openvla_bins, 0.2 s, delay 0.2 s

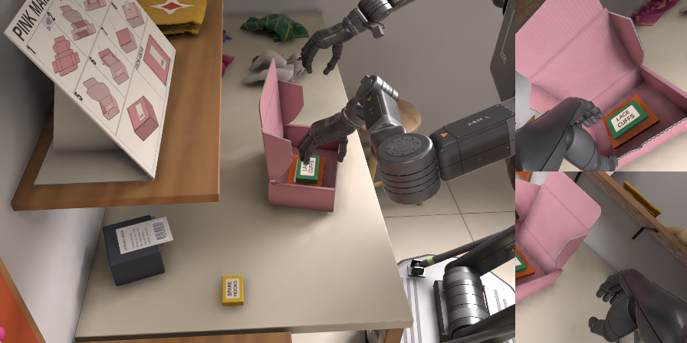R 170 -287 1496, -23 76 61, -96 -7 -28, 34, tips 15 22 124, 21 71 125, 4 72 125, -12 73 122, -27 74 109. L 164 -39 1315, 2 75 66, 98 10 -14, 65, tips 15 -7 125, 21 -88 126, 4 -87 125, -12 -87 122, -27 -88 109. Base. Camera 1750, -2 -75 -66

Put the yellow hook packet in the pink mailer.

128 128 128 128 128 128 92 128 128 128 128 128 128 128 128 128 128 128 128 128 128 128 122 152 101 128 128 128 164 127 127 128 128 131 128 128 129 127 128 128 128 128 128 128 128 128 128
